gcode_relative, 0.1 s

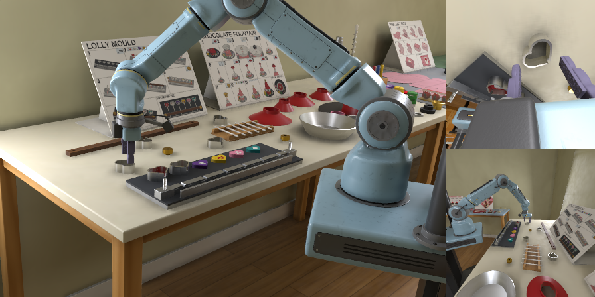R 645 38 827, 0 -1 -100, 59 -81 0, 58. Base. Camera 145 1149 1303, 22 -91 -34, -96 -26 7

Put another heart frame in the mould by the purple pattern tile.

G91 G1 X0.2 Y0.0 Z-7.1 A0.5 B0.2 C-0.1 S57.8
